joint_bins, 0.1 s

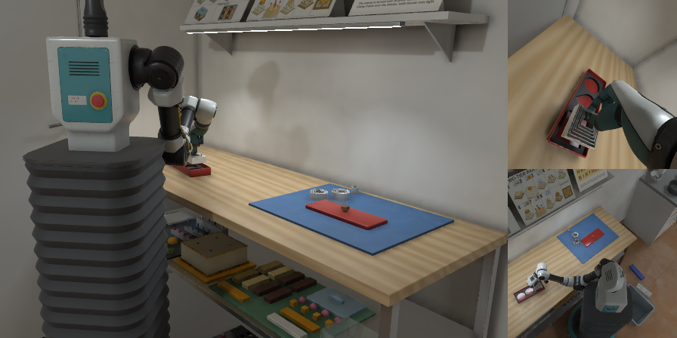R joints 29 -5 91 16 -88 -31, 562 -139 78, 0 0 -100, 81 58 0, 0, tips 16 39 124, 16 56 125, 7 45 63, -10 43 56, -22 42 51. Torso joints 403. Base. Camera -1308 -559 500, 97 9 -25, 9 -100 1

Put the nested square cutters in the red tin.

123 128 131 127 136 126 1 128 128 128 128 128 128 128 128 128 128 128 128 128 128 128 128 128 128 128
